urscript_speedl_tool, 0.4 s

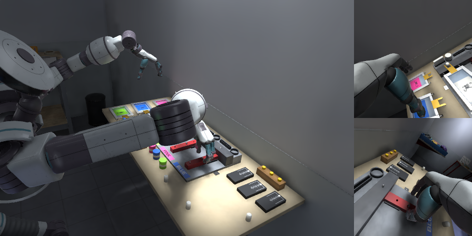R 150 686 953, 2 100 1, 49 0 -87, 53, tips 21 21 153, 30 94 155, 6 94 154. L -151 493 1499, 0 100 0, -86 1 -51, 119, tips 22 14 152, 30 -130 154, 6 -130 154. Base. Camera 1616, 2 46 89, 100 -4 0

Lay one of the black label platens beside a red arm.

speedl(in_tool([0.073, 0.197, -0.018, 0.00, 0.00, 0.00]), a=5) # right
rq_move(109) # right
set_thumb([0.000, -0.010, 0.000]) # right
set_index([0.000, 0.011, 0.000]) # right
set_middle([0.000, 0.010, 0.000]) # right
speedl(in_tool([0.000, 0.000, 0.000, 0.00, 0.00, 0.00]), a=5) # left
rq_move(0) # left
set_thumb([0.000, 0.000, 0.000]) # left
set_index([0.000, 0.000, 0.000]) # left
set_middle([0.000, 0.000, 0.000]) # left
set_base([0.000, 0.000, 0.000])
